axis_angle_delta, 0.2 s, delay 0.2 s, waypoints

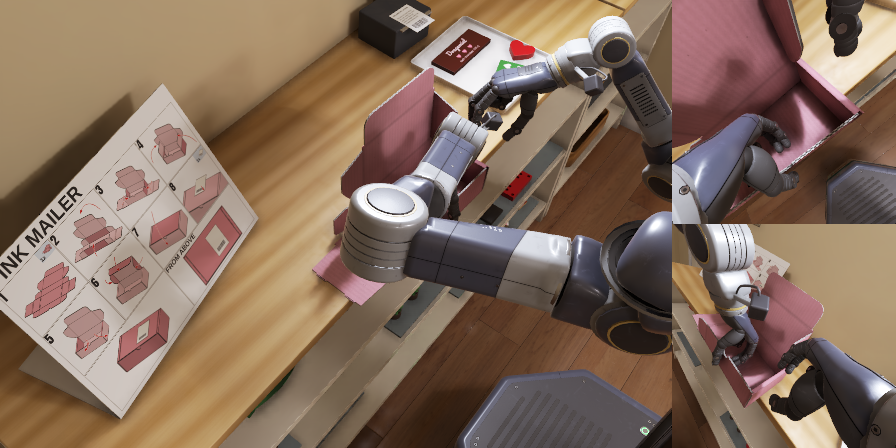R 436 -122 929, 9 32 -94, 85 46 24, 40, tips 15 19 124, 24 74 125, 6 74 125, -10 41 66, -21 39 60. L 438 17 823, -37 -4 -93, -92 15 36, 36, tips 14 -18 124, 23 -68 124, 6 -68 124, -10 -41 64, -21 -39 59. Base. Camera 82 767 1816, 38 -48 -79, -77 -63 1

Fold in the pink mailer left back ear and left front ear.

right position: 0.1 0.0 -0.1; rotation: 0.70 -0.03 0.71 0.4; gripper: 4.0; thumb: 0.0 0.0 0.0; index: 0.0 0.0 0.0; middle: 0.0 0.0 0.0; ring: 0.0 0.0 0.0; little: 0.0 0.0 0.0
left position: -0.3 0.0 1.6; rotation: 0.48 0.87 -0.06 1.1; gripper: 8.3; thumb: 0.0 2.3 0.0; index: 0.1 -3.1 0.2; middle: 0.0 -2.9 0.3; little: 0.1 0.0 -0.1
base: 0.0 0.0 0.0
